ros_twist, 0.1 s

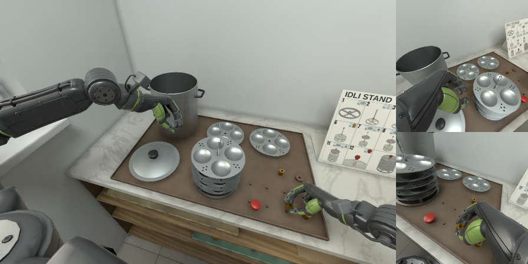R 423 -146 915, -15 45 -88, 96 30 -1, 10, tips 15 34 124, 24 58 125, 6 59 125, -10 40 59, -21 39 53. L 431 255 1099, -1 -50 -87, -100 0 1, 12, tips 15 -34 124, 24 -60 125, 6 -60 125, -10 -40 66, -22 -39 59. Base. Camera 98 33 1441, 67 29 -68, 40 -92 0

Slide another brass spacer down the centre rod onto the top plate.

right_twist: {linear: {x: 0.029, y: 0.161, z: 0.185}, angular: {x: -0.16, y: 0.03, z: -0.34}}
right_gripper: {position: 0.000}
right_thumb: {thumb_x: 0.000, thumb_y: 0.000, thumb_z: 0.000}
right_index: {index_x: 0.000, index_y: 0.000, index_z: 0.000}
right_middle: {middle_x: 0.000, middle_y: 0.000, middle_z: 0.000}
right_ring: {ring_x: 0.000, ring_y: 0.000, ring_z: 0.000}
right_little: {little_x: 0.000, little_y: 0.000, little_z: 0.000}
left_twist: {linear: {x: 0.000, y: 0.000, z: 0.000}, angular: {x: 0.00, y: 0.00, z: 0.00}}
left_gripper: {position: 0.012}
left_thumb: {thumb_x: 0.000, thumb_y: 0.000, thumb_z: 0.000}
left_index: {index_x: 0.000, index_y: 0.000, index_z: 0.000}
left_middle: {middle_x: 0.000, middle_y: 0.000, middle_z: 0.000}
left_ring: {ring_x: 0.000, ring_y: 0.000, ring_z: 0.000}
left_little: {little_x: 0.000, little_y: 0.000, little_z: 0.000}
cmd_vel: {linear: {x: 0.000, y: 0.000}, angular: {z: 0.00}}
